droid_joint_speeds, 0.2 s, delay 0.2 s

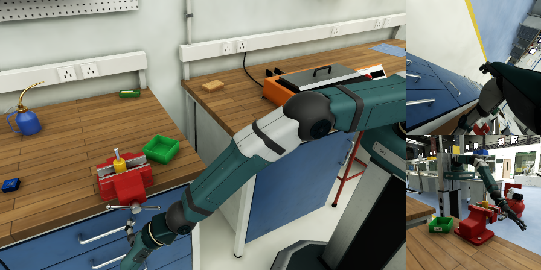R joints 14 85 54 -14 -95, 815 -220 835, 52 -74 -42, 63 67 -40, 96, tips 15 -36 106, 21 130 107, 4 131 108. Torso joints 748. Camera 768 220 1494, -36 -73 -59, -90 44 0

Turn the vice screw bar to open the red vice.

[0.00, -0.02, 0.02, 0.00, 0.00, 0.00, 0.000, 0.000, 0.000, 0.000, 0.000, 0.000, 0.000, 0.000, 0.000, -0.076]
